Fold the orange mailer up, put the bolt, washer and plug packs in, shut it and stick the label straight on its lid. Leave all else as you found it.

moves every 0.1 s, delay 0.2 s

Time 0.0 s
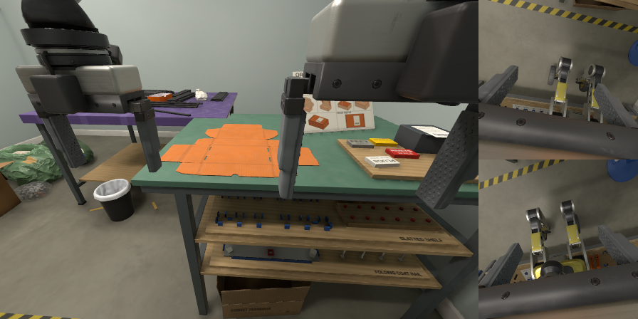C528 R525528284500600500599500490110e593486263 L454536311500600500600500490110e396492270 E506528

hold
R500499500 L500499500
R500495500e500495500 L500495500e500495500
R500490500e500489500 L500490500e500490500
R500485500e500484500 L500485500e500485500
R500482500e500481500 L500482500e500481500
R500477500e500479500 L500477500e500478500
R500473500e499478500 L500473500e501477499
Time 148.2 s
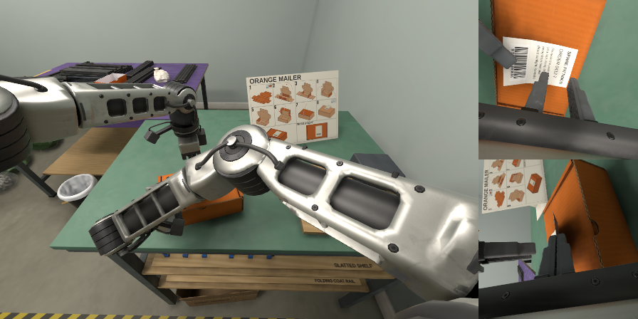C543 R470608333552539576516583446000e503549302 L466604350500600500472500596029e429528292 E485543

L501516497
R500501500 L500512499
L500506500
R500500500
hold
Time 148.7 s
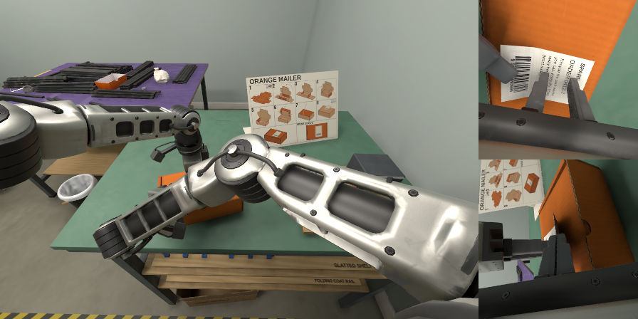C542 R470610333552539576516583446000e503552301 L466614348500600500472500596028e429534292 E485543

hold
R500499500501500500513
hold
hold
hold
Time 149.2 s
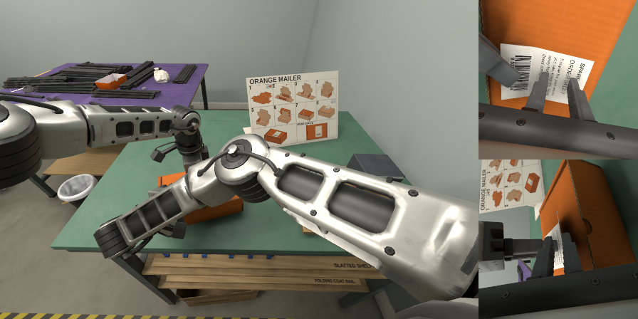C542 R470610334552539576516583447013e503552301 L467614348500600500471500596028e429533292 E485543

R501496494499500500505 L500497499
R505488483e499483504 L500484497
R513482479497497502521e508470514 L502478493
R523482484492491505500e525466527 L504484487
R530483491488487508520e541463534 L505493484
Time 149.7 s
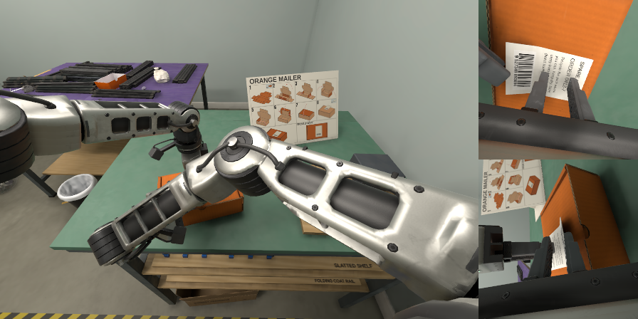C543 R472607328551540576516583446033e503550302 L467610347500600500472500596029e428532291 E485543

R535482494486485510500e548451531 L504504486e494495498
R539480495483484511518e559447527 L504515487e498503499
R543481500481485511500e577455523 L503520491
R544483509480487511516e592467515 L501516497
R545484517480489510500e604474503 L500510500
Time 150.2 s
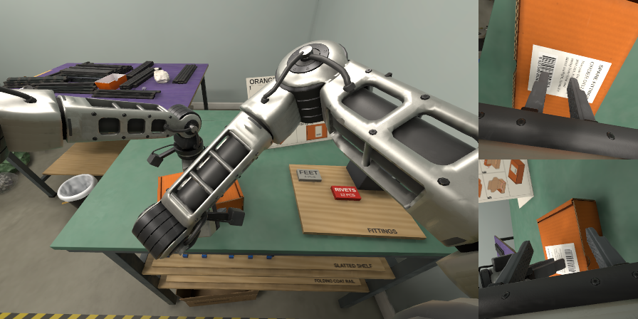C542 R489597324522565573520570432077e525526317 L469611339500600500472500596029e424528290 E485543

R544484521479490509517
R544485523479491509500
R544485523480491509500
R533488517485493507500
R515494508
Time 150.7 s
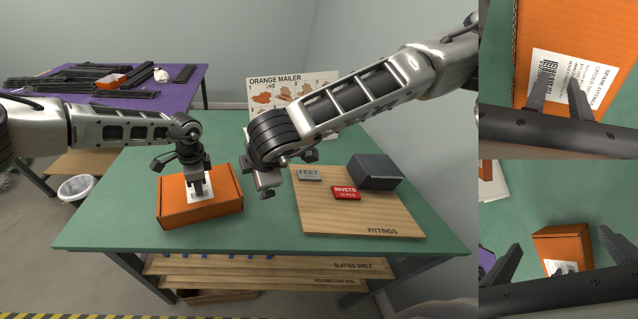C542 R513588334496589545524544414110e578515315 L469614339500600500472500596029e424530291 E485543

R502499503499499500500
hold
L500502499500500500505
L497489499500501500500
L493467499499502500523
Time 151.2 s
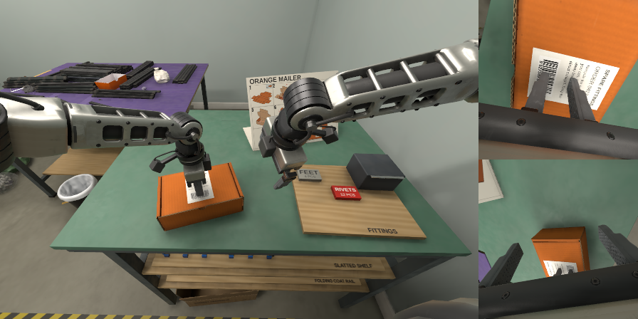C542 R519586337489593536526538411110e594516307 L469614339500600500471499596029e424530291 E485543

L483458495499504500500
L472465489500507500527
L462473485500509500500
R500500500 L456476483500511500528
L454477482499512500500
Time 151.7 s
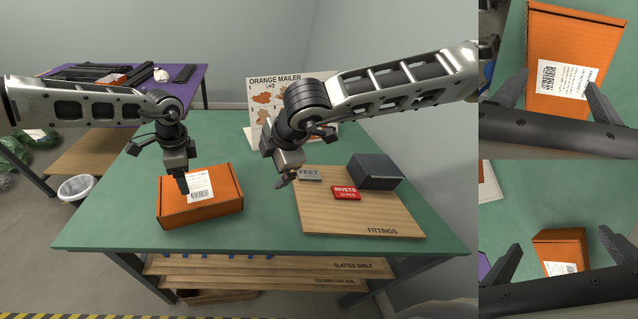C542 R519586337490593536526538411110e594516307 L460599336500600501479499598083e416521286 E485543

L454477481499512500500
L466483486500508500500
L485493494
L498499499499501501500
hold
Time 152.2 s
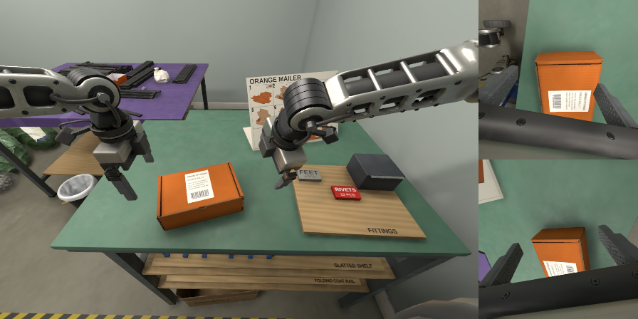C542 R519586337490593536526538411110e594516307 L439588327500600501497499600110e397514272 E485543

hold
hold
L500501500
hold
hold
hold
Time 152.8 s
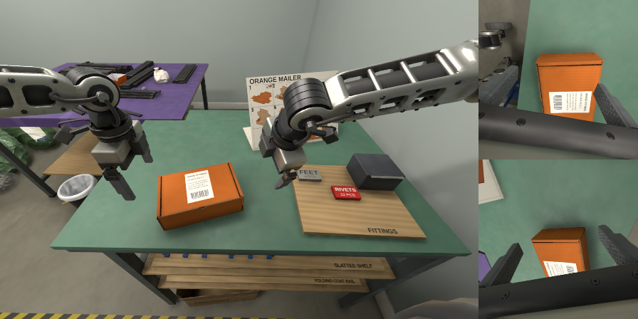C542 R519586337490593536526538411110e594516307 L439588327499600500498500600110e396514272 E485543

hold
hold
hold
hold
hold
